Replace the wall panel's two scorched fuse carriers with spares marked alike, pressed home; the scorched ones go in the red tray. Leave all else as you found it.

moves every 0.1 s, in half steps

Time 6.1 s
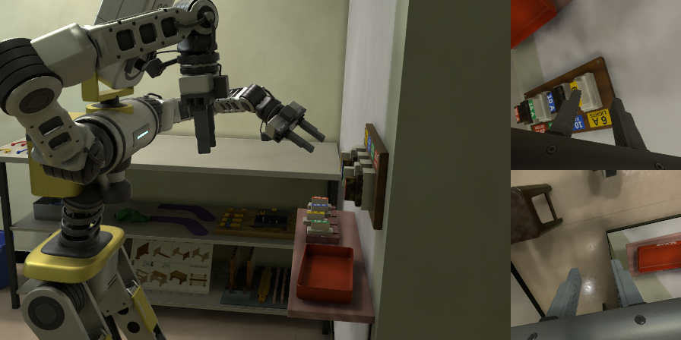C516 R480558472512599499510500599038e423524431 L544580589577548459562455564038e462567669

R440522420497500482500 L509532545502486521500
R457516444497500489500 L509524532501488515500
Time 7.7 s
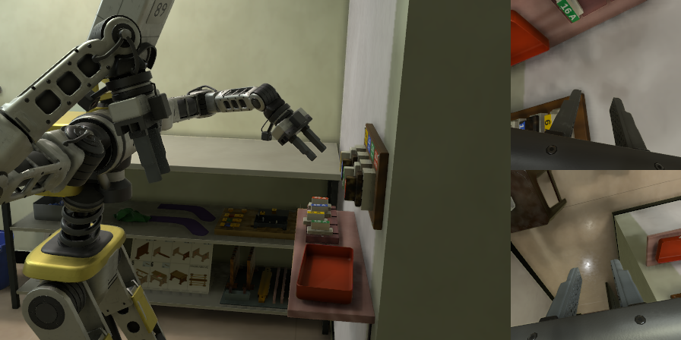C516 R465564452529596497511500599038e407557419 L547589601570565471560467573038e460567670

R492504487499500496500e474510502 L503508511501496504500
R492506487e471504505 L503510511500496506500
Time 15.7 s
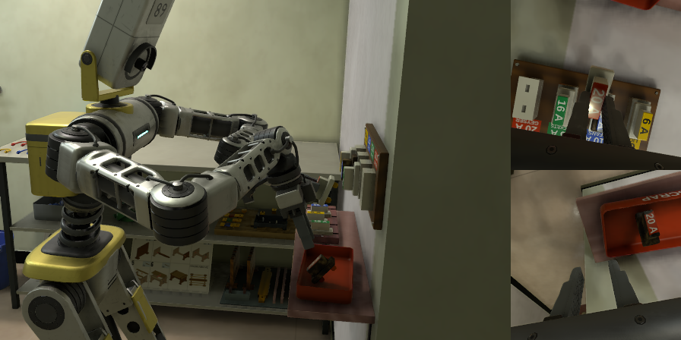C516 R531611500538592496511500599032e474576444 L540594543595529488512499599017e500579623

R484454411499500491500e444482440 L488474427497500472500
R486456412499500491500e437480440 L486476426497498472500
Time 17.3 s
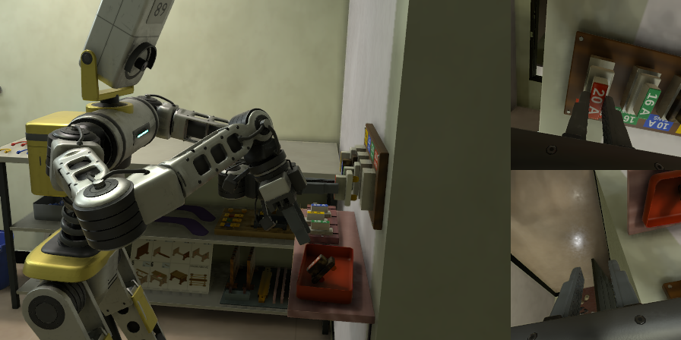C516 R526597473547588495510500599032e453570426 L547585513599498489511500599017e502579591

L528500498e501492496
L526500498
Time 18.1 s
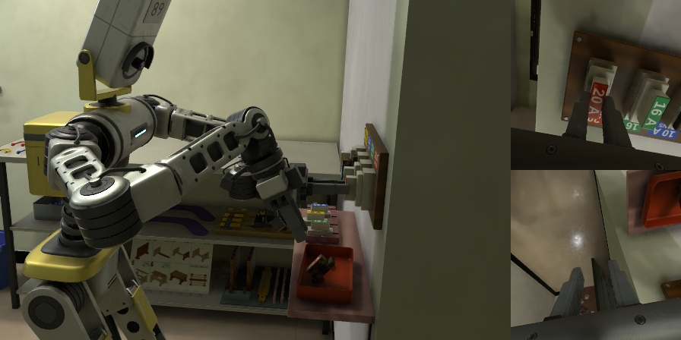C516 R525596473547588495510500599032e452570426 L551585513599497488512500599017e501579590

L526500498
L515500499
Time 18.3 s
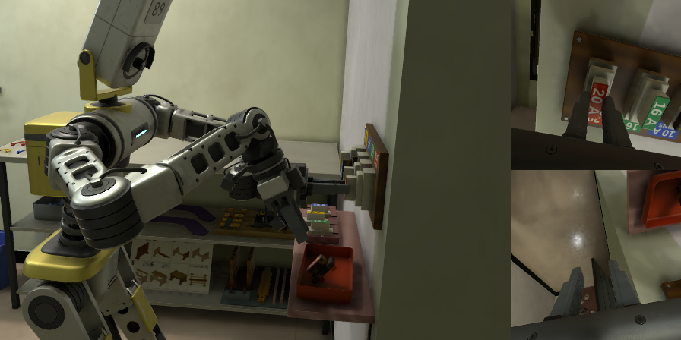C516 R526596473547588495510500599032e452570426 L551585513599497489511500599017e502579590

L506500500
L500500500
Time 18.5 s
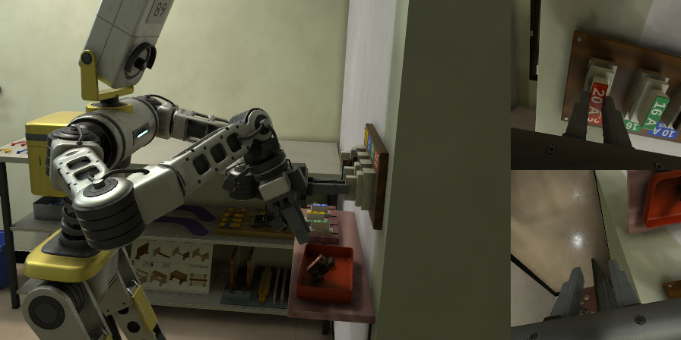C516 R526597473547588495510500599032e453570426 L551585513599497489511500599017e502579591

L500500500e501490496
Le501494498
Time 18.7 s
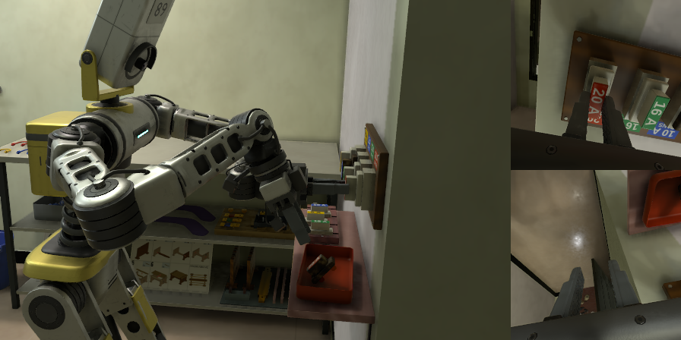C516 R526597473547588495510500599032e453570426 L551585513599498489511500599017e502579591

hold
hold
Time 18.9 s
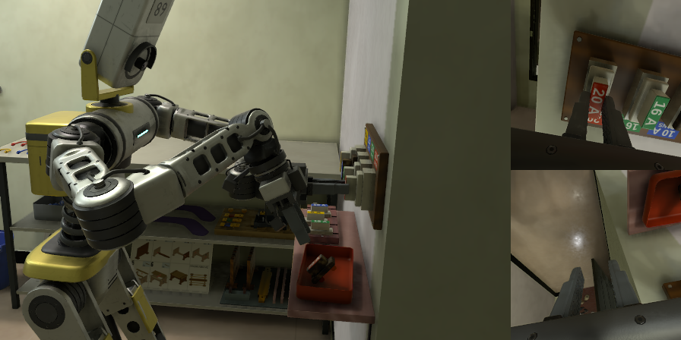C516 R526597473547588495510500599032e453570426 L551585513599498489511500599017e502579591

L502500501499500502516
L503500499
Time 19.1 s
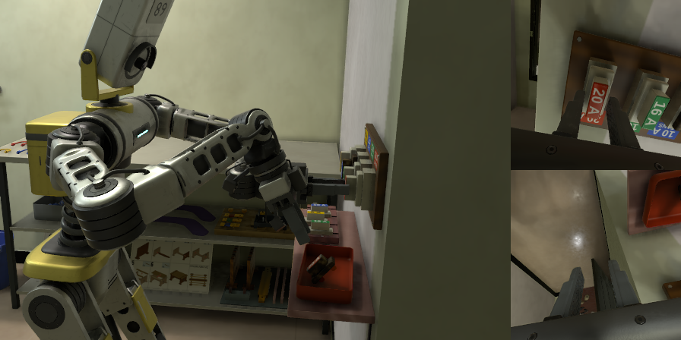C516 R526597473547588495510500599032e453570426 L551584513599498489511500599033e502579591

hold
L496500501
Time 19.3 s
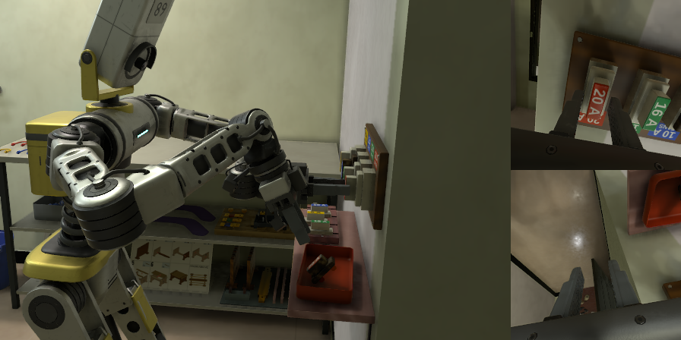C516 R526597473547588495510500599032e453570426 L552585513599498489511500599033e502579591

L476500503
L458502507500498500506
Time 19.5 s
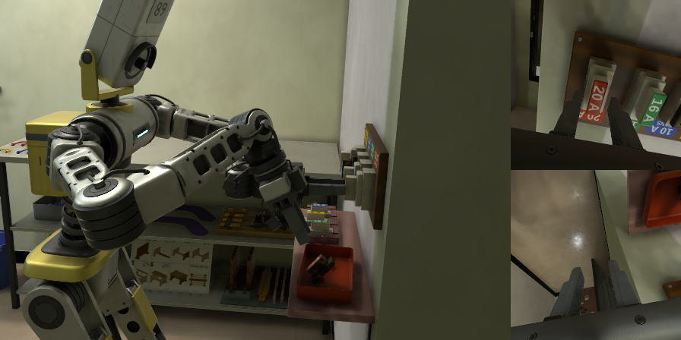C516 R526597473547588495510500599032e452570426 L548585513599498489511500599039e502579591

L456506519501498504500e501500509
R499500502500500500506 L466510533503500511500
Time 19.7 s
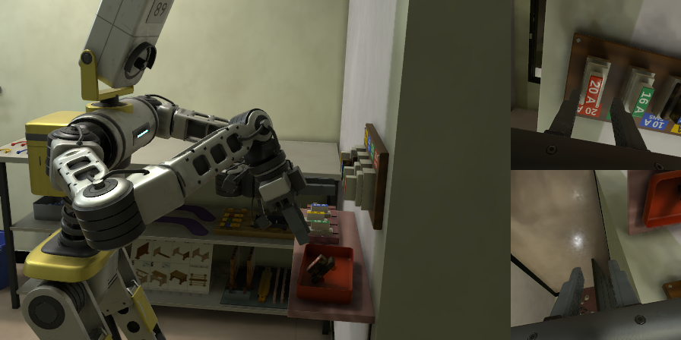C516 R526597473547588495510500599032e452570426 L544585516599501489511500599039e502579591

R503496511 L486518556502500520500
R507494525499500496500 L503528577502498528500
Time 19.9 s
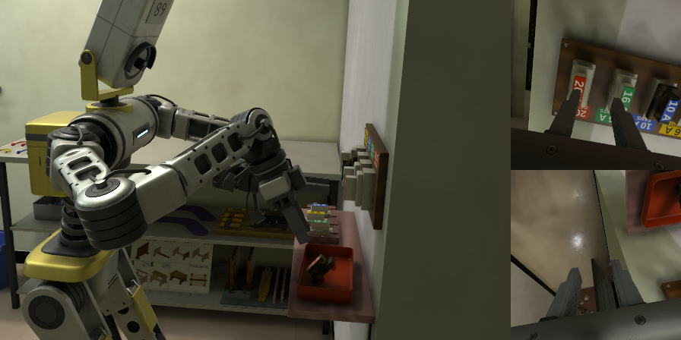C516 R526596474547588495510500599038e453570426 L543588522599509489511500599039e502580597

R511490544498500493500 L511532592502498534500e498502590
R513486557499500491500 L511534598501498536500e492498596
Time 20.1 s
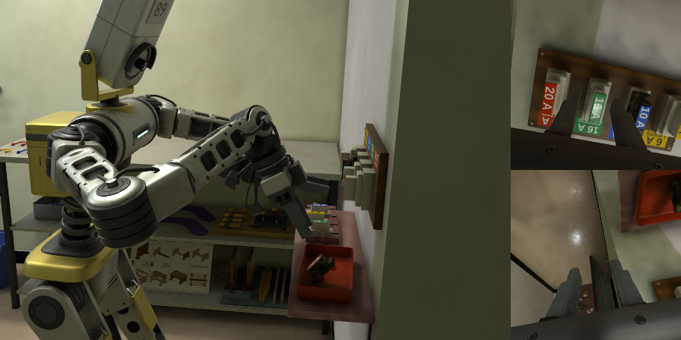C516 R528595479550587495510500599038e456570428 L544591533597522490510501599039e502580607

R514484568499500489500 L510532600501498536500e485498600
R515484572499500489500 L508534599503498537500e478496596
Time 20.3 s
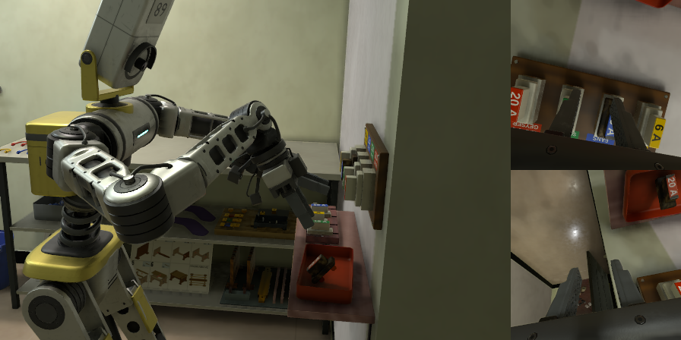C516 R529594485553585495510500599038e462570431 L545594541594532491509501600039e501580618

R516482574499500489500 L508534599503498537500e471492596
R518482575500500487500 L508534599503498537500e465494590
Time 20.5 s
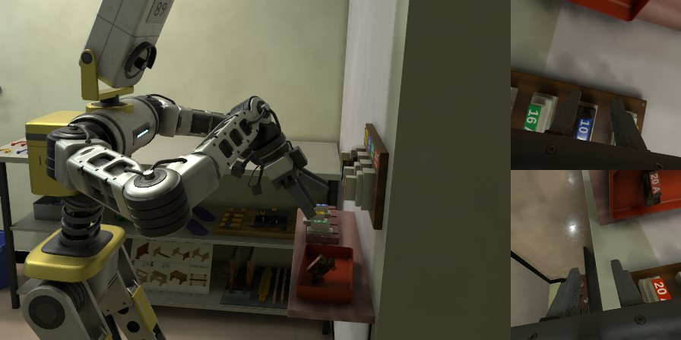C516 R531591495557582494510500599038e467569436 L546599554587548492508501600039e498579628

R518484575498500487500 L508534599503498537500e460492584
R517482573498500487500 L508534599501498536500e457484581
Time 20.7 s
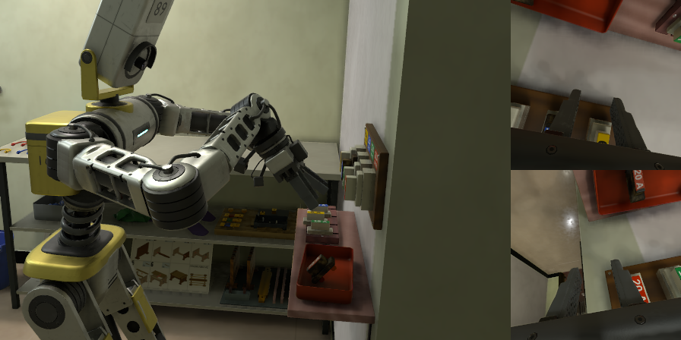C516 R533590503561579493510500599038e473568441 L547602565580560493508501600039e494578638

R517480573499500489500 L506532599501498536500
R517482573499500489500 L506530601502498539500
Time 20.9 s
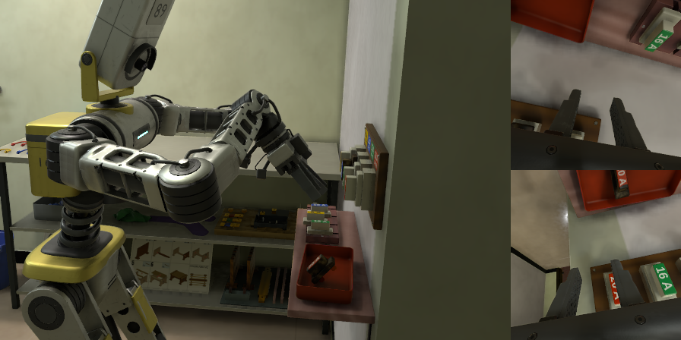C516 R535587511564577493511500599038e478567448 L548606576571570494507502600039e489577646

R516482574500500487500e539484561 L506530601502498539500
R516482574500500487500e535482562 L506532601503498537500e472488527
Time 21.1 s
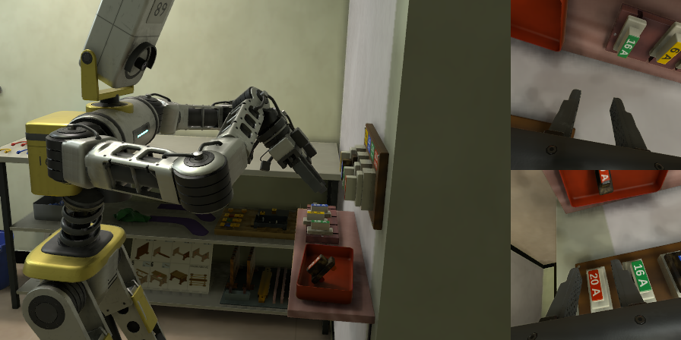C516 R537585519567574493511500599038e482566454 L548609587561579495506502600039e484575652

R516482574500500487500e532484565 L504532598503498537500e465490537
R517484573499500489500e527486565 L504532600501498536500
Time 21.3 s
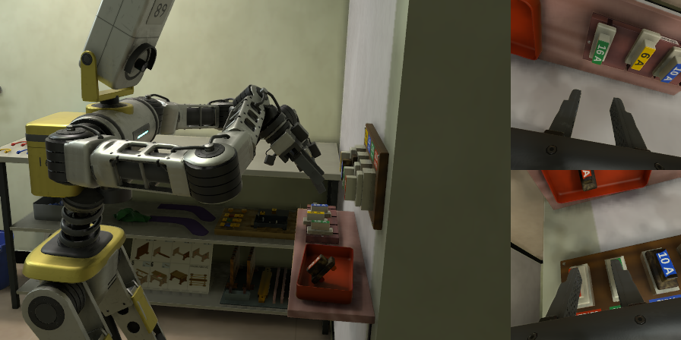C516 R539584525570571492511500599038e486564461 L549612595552585496505501600039e480574656

R518480575500500487500 L504528600501498536500
R516480574498498487500 L502530599503500537500
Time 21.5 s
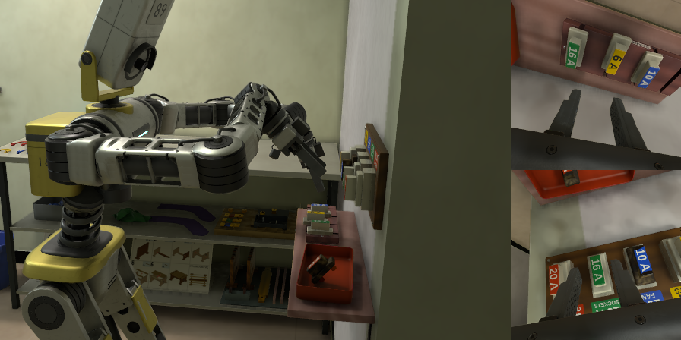C516 R541581535574567492511500599038e489562469 L549616608537593497504501600039e477573659

R517482573497498489500 L502528597503500537500
R516484568499500489500 L504530594503498537500
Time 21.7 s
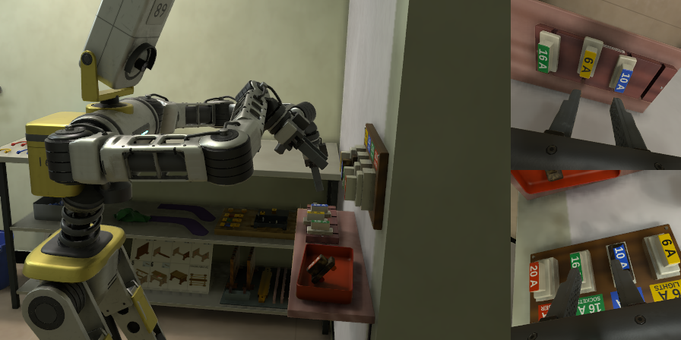C516 R542580541576565492511501599038e491561476 L550618616527596498504501600039e476573659

R520490555500500487500 L506538571503498537500
R523500539499500489500 L509544545504498533500
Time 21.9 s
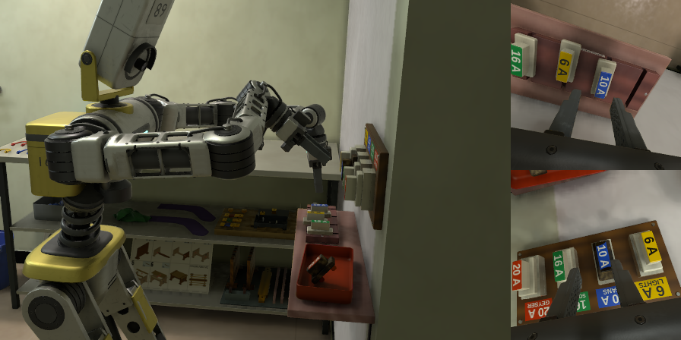C516 R545579548579560491511500599038e492560482 L551623626511599499503501600039e479574658

R525508521501500492500 L510540520503500524500
R521510507500500494500 L508530507501500515500
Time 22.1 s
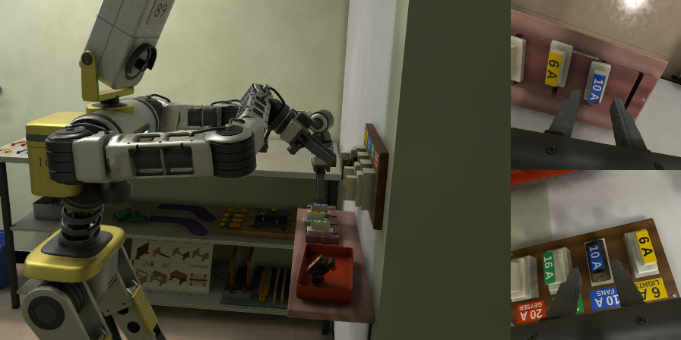C516 R548580550581558491511500599038e492561485 L552627628502600499503501600039e482575654

R511506499 L504518501501500509500
R503502499
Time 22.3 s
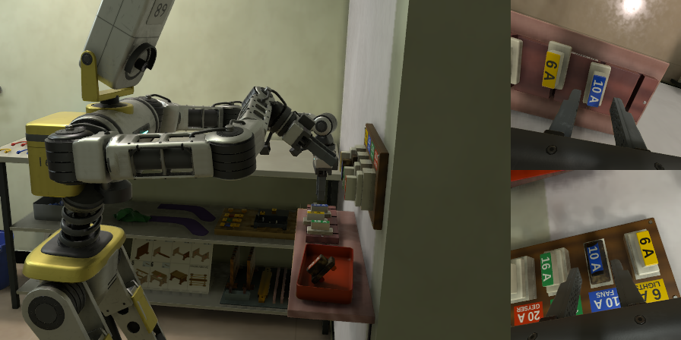C516 R549580550581558491511500599038e492561485 L552629628500600500503500600039e484575652

hold
R500500500
R503502499 L500502500
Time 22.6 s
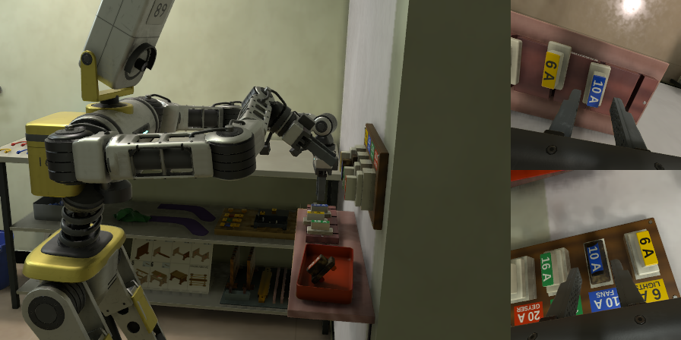C516 R549580550581558491511500599038e492561485 L552629628500600500503500600039e484576652

R511506499 L502512501
R520512498 L500526500
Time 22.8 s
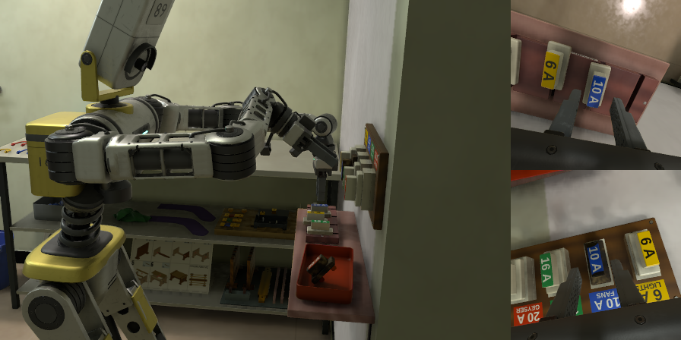C516 R550581550581558491511500599038e492562485 L552630628500600500503500600039e484576652

R524518497e499502496 L500534500
R527520496 L500534500e501506498
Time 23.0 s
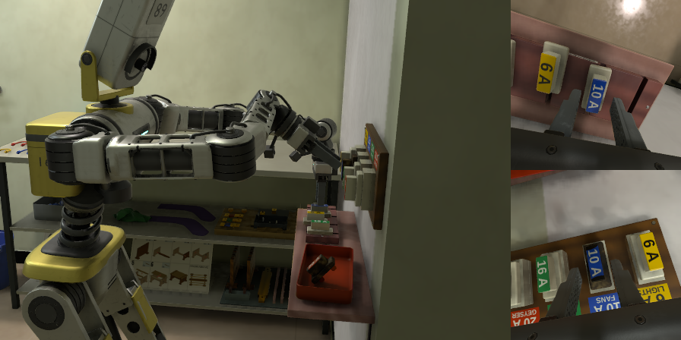C516 R552582550581558491511500599038e492562485 L552632628500600500503500600039e484577652

R524516497 L500532500
R521514498 L500528500
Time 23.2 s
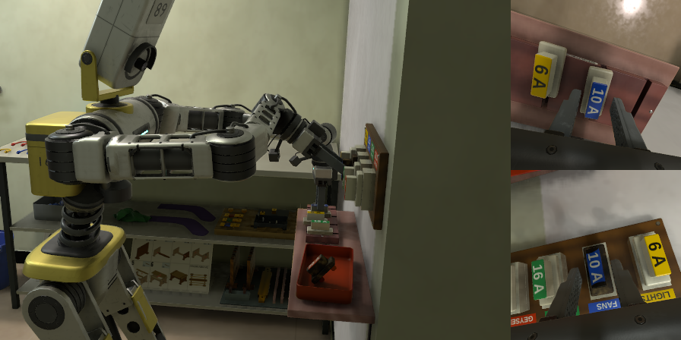C516 R555584549581558491511500599038e492563485 L552636628500600500503500600039e484578651

R513510498 L500520500
R504504499
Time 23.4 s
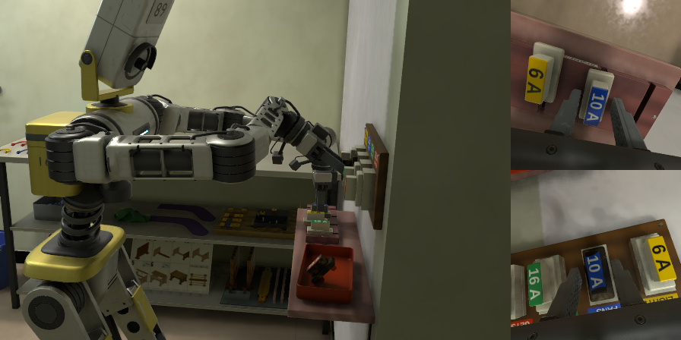C516 R557586549581558491511500599038e492563485 L552639628500600500503500600039e484579651

hold
R498500499500500500461 L500498500500500500461
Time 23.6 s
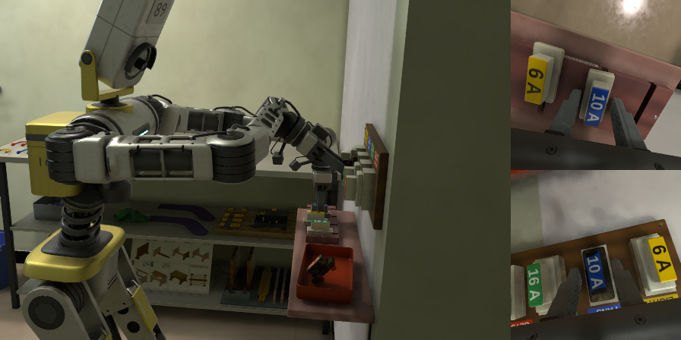C516 R557586549581558491511500599038e492563485 L552639628500600500503500600039e484579651

hold
hold
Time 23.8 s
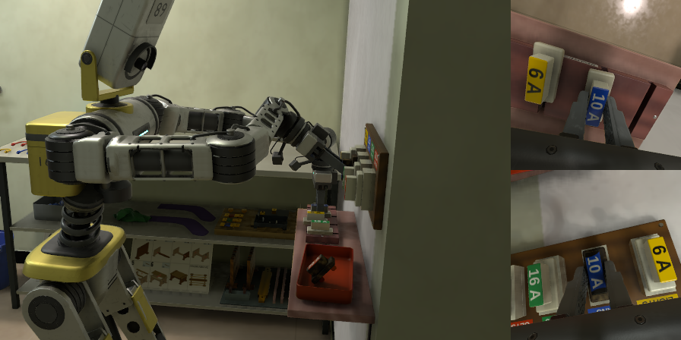C516 R557586549581558491511500599017e492563485 L552639628500600500503500600017e484579651

hold
hold
hold
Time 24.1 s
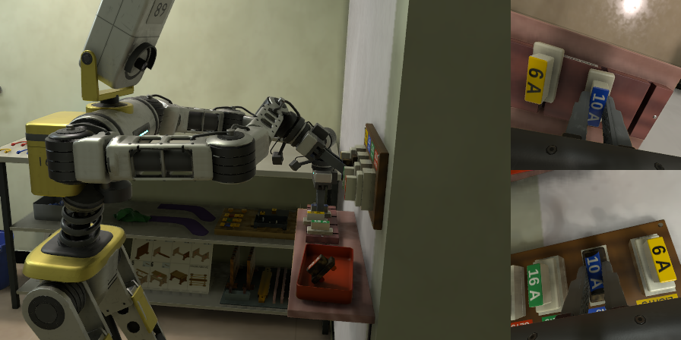C516 R557586549581558491511500599016e492563485 L552639628500600500503500600017e484579651

R483500501 L494478500501500498500
R463500503 L490456499501500496500
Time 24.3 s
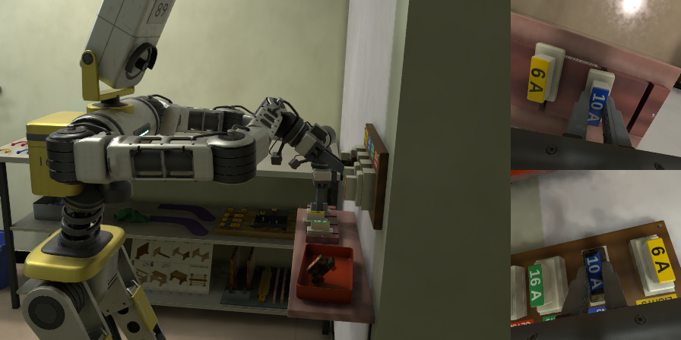C516 R555586549581558491511500599016e492563485 L552636628501600500503500600017e484578652

R446500504 L484434497500500494500
R448502504501500503500 L482426490499500489500
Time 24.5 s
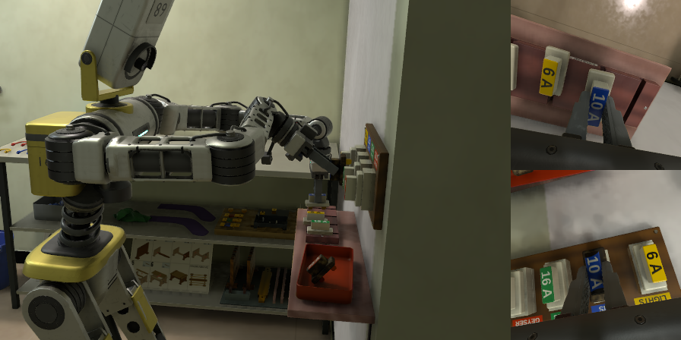C516 R549586550581558491511500599016e492564484 L550629627504600500503500600017e482576654

R462518500501500509500 L488436473498500480500
R474536496501500515500 L493452456498502472500
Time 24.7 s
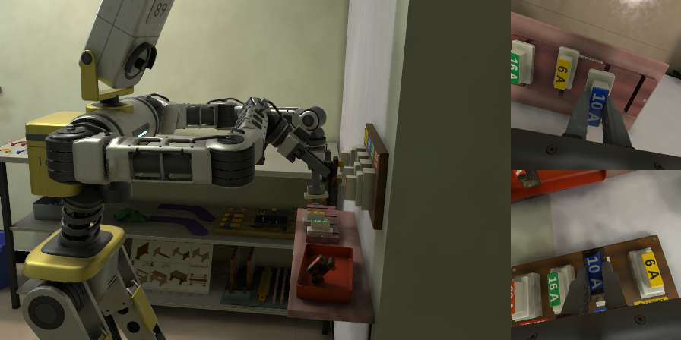C516 R546588550580560491511500599016e492565484 L549624625510600500503500600017e479574657

R483558493503500524500 L496464446498502468500
R489572488502500532500e499526491 L498470441496502465500
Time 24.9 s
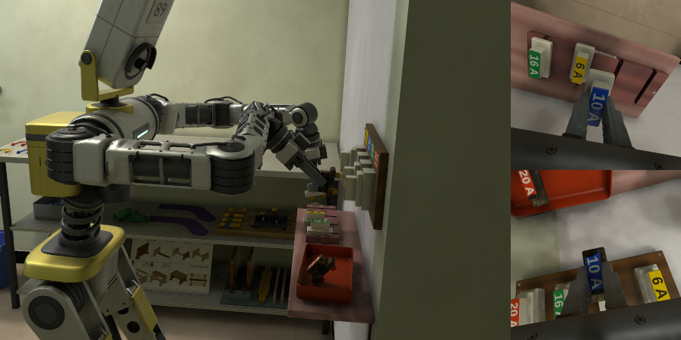C516 R543596549572569492511500599016e492568483 L548619618525597499504500600017e477573659

R492580487503500537500 L498474441496502465500e483496513
R494580487505500537500 L496474440497502463500e489492509
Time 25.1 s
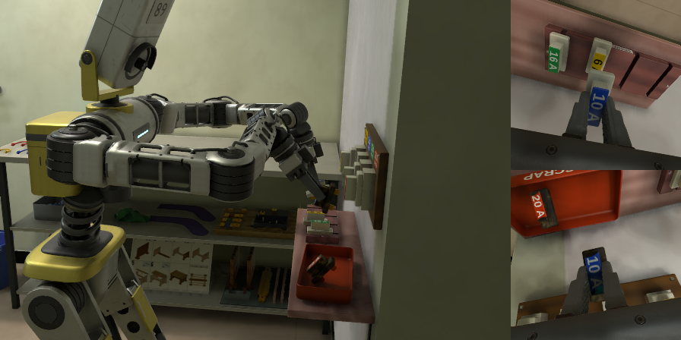C516 R543604547562578493511500599016e492571482 L548616611538593498505501600017e475573661

R492580487505500537500 L496472440497502463500e492498506
R492580487504500535500 L496470440496502465500
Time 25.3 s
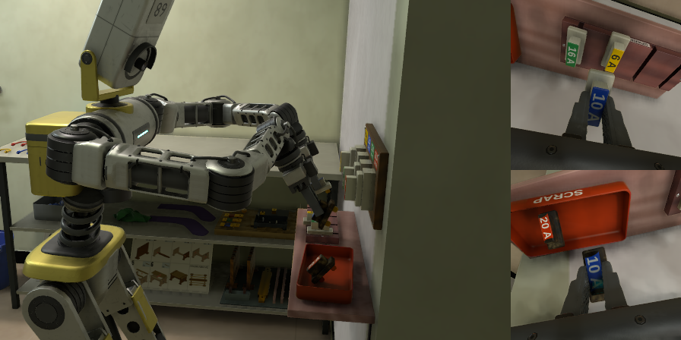C516 R542613546550586495511500599016e491575481 L547613605550586496506501600017e474573662

R495578488502500532500 L498468441496502465500
R497578491503500528500 L496472442499502464500
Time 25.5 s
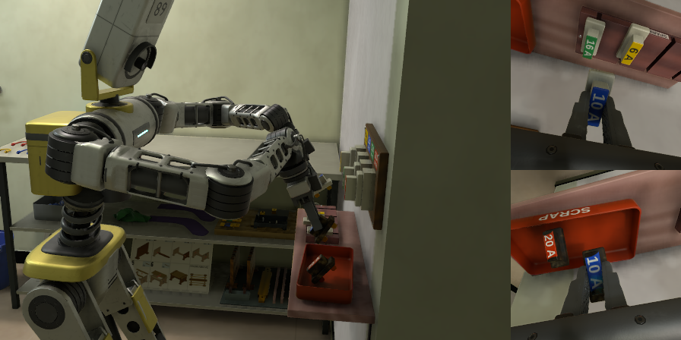C516 R541620545542591495511500599016e491579481 L547610600558581495506501600017e474574661

R502572494503500522500 L496472442498502466500
R508568496501498515500 L496472446498502468500
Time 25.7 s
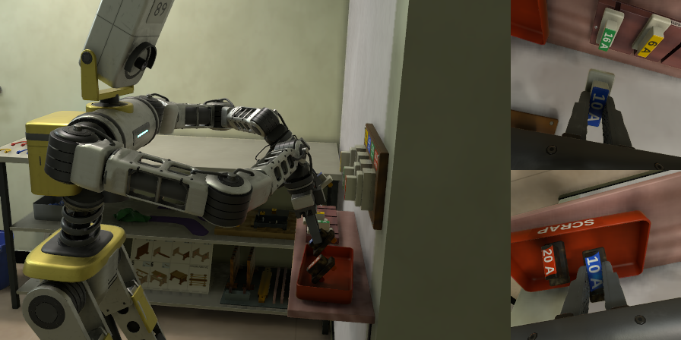C516 R542630544533594497511500599016e490582482 L546606592571571494507501600017e475575660

R509558499501498511500 L496478459498500474500
R506544500500500506500 L498486472499500483500
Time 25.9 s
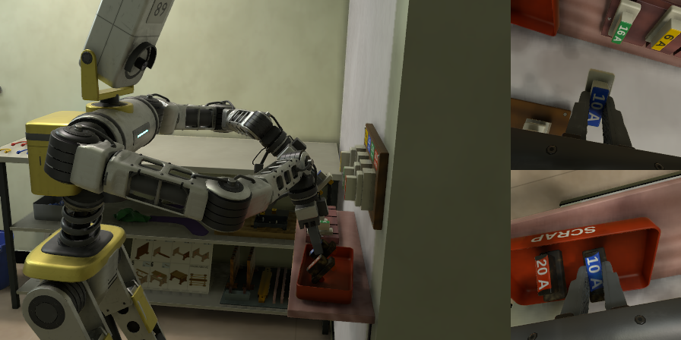C516 R543636544529596497510500599016e489585484 L546604588577564493507501600017e477576659

R504522499 L500492487501500492500
R502508501499500502500
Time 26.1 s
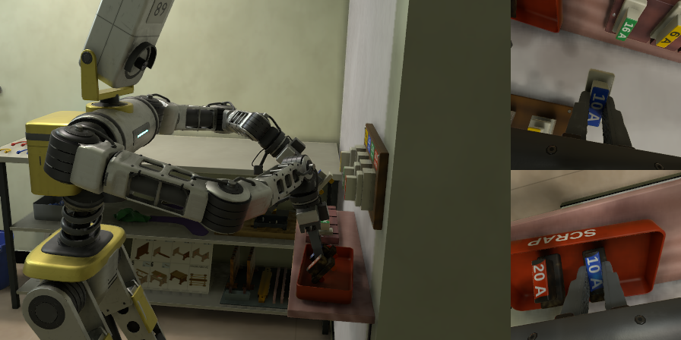C516 R543637544528596497511500599016e489586484 L546603587578562494507501600017e478577658

R500502500
hold
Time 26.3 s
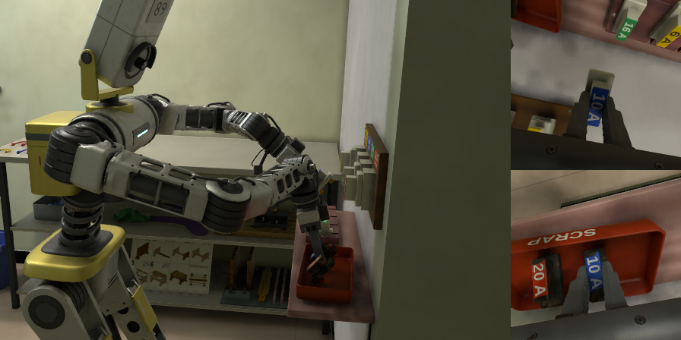C516 R543637544528596497511500599016e489586485 L546604587578562494507501600017e478577658

L500500500
hold
R500502500500500500516 L499498496499500497500
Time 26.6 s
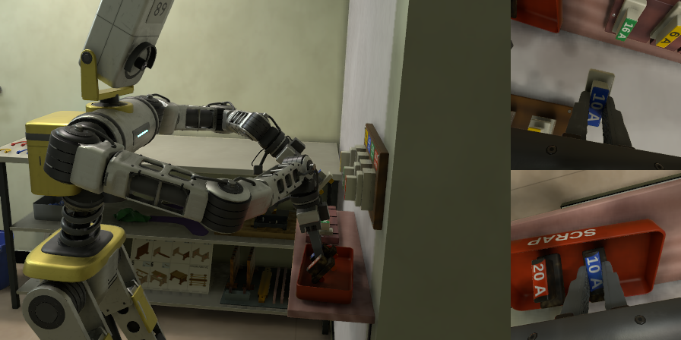C516 R543637544528596497511500599016e489586485 L546603587578562494507501600017e478577658

R500504500 L499494489499502491500
R496492499 L498488479500502485500
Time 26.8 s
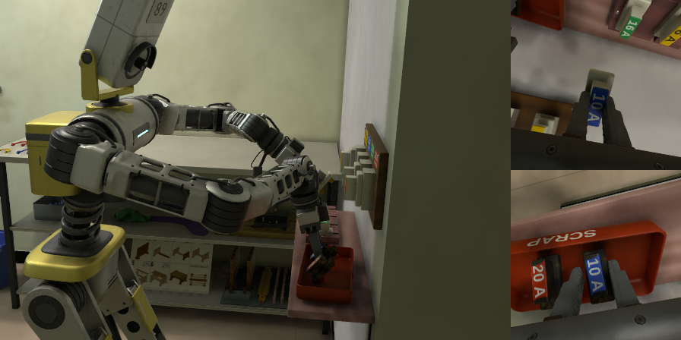C516 R543638544528596497510500599032e489587485 L546603585580559493508501600017e478577657

R492468498 L498482468500500479500
R485448487501500498500 L496476461498500474500e521506480
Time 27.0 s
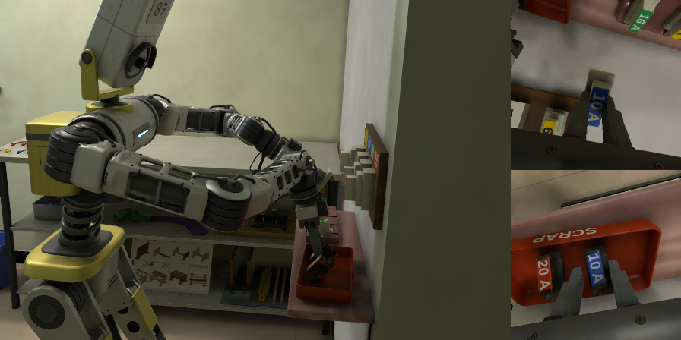C516 R542633543528596497510500599032e489586484 L546601581585552493508501600017e480579656

R478440472501500496500e501474458 L495474456497502472500e522510476
R475450448500500494500e493478437 L496472455499502470500e524518470
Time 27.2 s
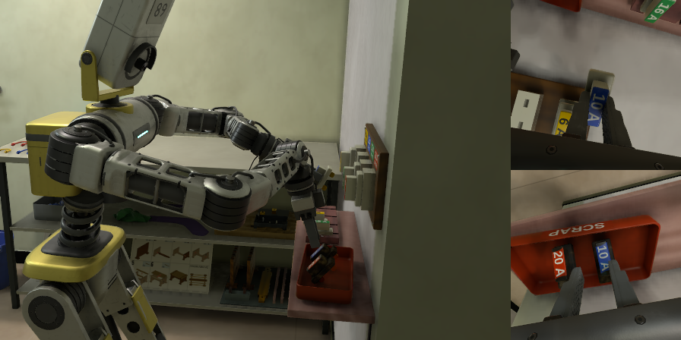C516 R539627540530595497510499599032e489583479 L545598577590542491509501600017e482579653

R477474421499500491500e481492416 L494474454499502470500e526518466
R476492404497500489500e469502402 L494474454497502470500
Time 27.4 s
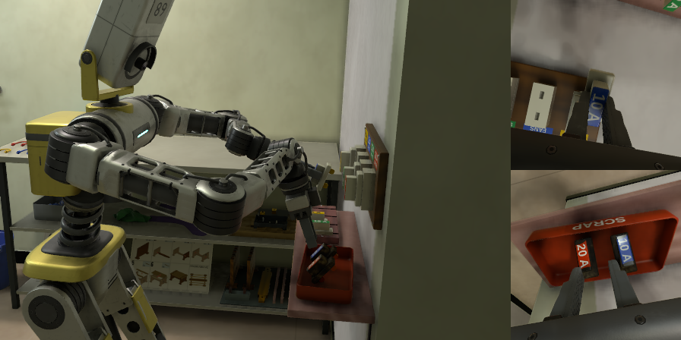C516 R537625530534594497510500599032e488582470 L544595572594532491510501600017e485581649

R475498400498500487500e459502399 L494472454497502470500
R475498400498500487500 L494472452497500470500
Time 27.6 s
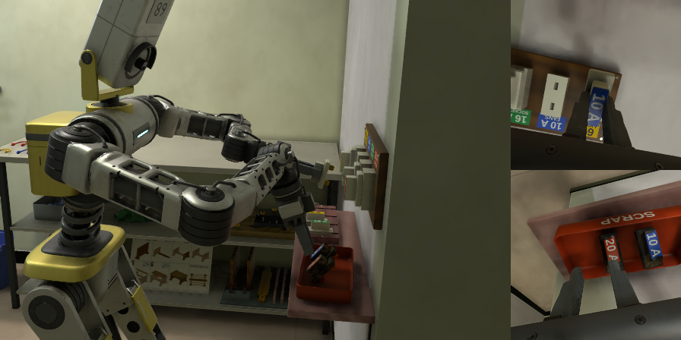C516 R534624519539592496510500599032e483582459 L544592567597521490510501599017e487583646

R475500400498502487500 L497472451500500468500
R479500415499502489500 L503472446498502472500
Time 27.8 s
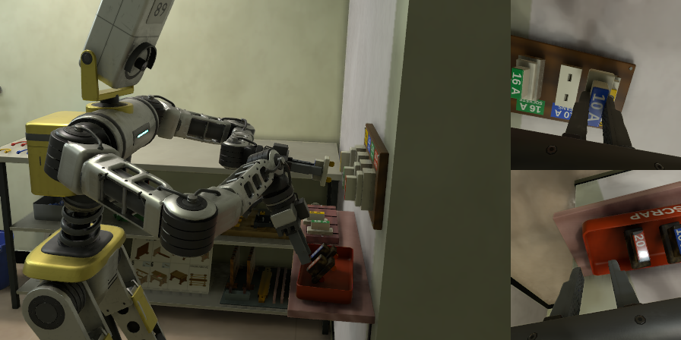C516 R532624511543590495511500599032e477583449 L543589563599512490510500599017e490586640

R484498438499500491500 L515476442498502479500
R491500463 L522482446499500485500
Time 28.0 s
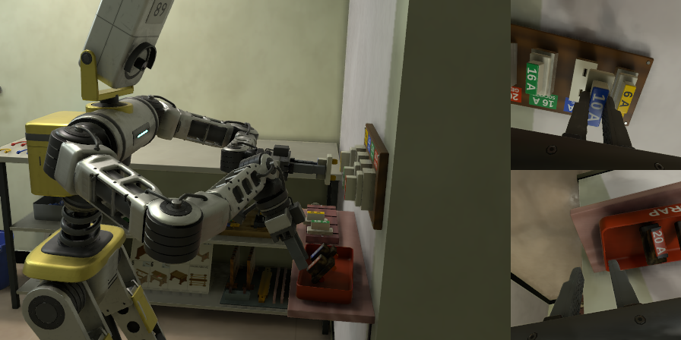C516 R529624503546588495511500599032e472583443 L545586555599503489511500599017e493588634

R497500484501500498500 L522488459501500492500e520498458
R499500496 L514494475e512494475
